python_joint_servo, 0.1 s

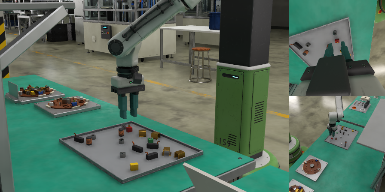R joints -67 78 135 107 -61 -53 42, 612 92 66, 0 -1 -100, -99 11 0, 28. Torso joints 602. Base. Camera 1264 1003 411, -60 -76 -25, -78 62 -1
arm.servo_j([-1.173, 1.364, 2.352, 1.868, -1.058, -0.920, 0.732])
arm.gripper.move(0.028)
torso.move(0.602)
base.move(0.000, 0.000, 0.000)

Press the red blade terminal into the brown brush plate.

arm.servo_j([-1.216, 1.306, 2.331, 1.834, -1.030, -0.951, 0.787])
